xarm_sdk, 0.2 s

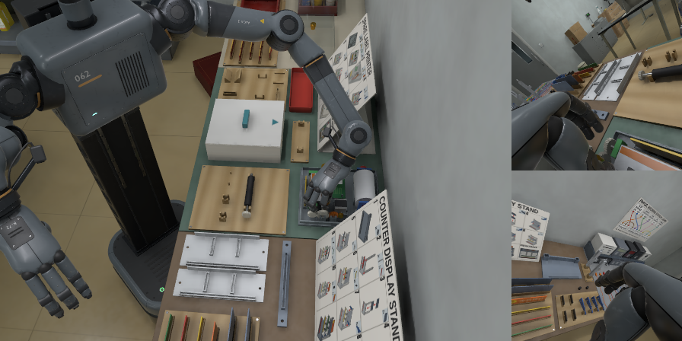R 538 -318 477, 0 0 -100, 100 0 0, 96, tips 17 -13 122, 29 106 123, 6 107 125, -18 107 121. L 540 309 83, 2 -16 -99, -11 98 -16, 41, tips 17 -14 124, 26 -72 124, 6 -72 124, -13 -40 67. Base. Camera 1016 -273 1125, -50 39 -77, 65 76 -5
right.set_servo_cartesian([538.0, -317.7, 477.0, -180.0, 0.1, 90.0])
right.set_gripper_position(850)
right.move_thumb(16.8, -12.7, 121.9)
right.move_index(29.1, 106.0, 123.5)
right.move_middle(5.6, 107.0, 124.6)
right.move_ring(-18.0, 106.8, 121.1)
left.set_servo_cartesian([539.6, 309.2, 83.0, -170.7, 0.0, -173.4])
left.set_gripper_position(367)
left.move_thumb(16.9, -14.3, 123.8)
left.move_index(25.8, -72.1, 124.1)
left.move_middle(5.6, -72.4, 124.3)
left.move_ring(-13.1, -40.0, 66.5)
base.move(0.0, 0.0, 0.0)

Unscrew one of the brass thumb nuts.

right.set_servo_cartesian([538.6, -319.4, 476.3, -180.0, 0.0, 90.0])
left.set_servo_cartesian([546.8, 290.4, 83.5, -170.2, 0.0, -173.6])
left.set_gripper_position(289)
left.move_thumb(17.9, -23.6, 123.3)
left.move_index(26.2, -72.1, 124.1)
left.move_ring(-13.1, -40.0, 66.6)
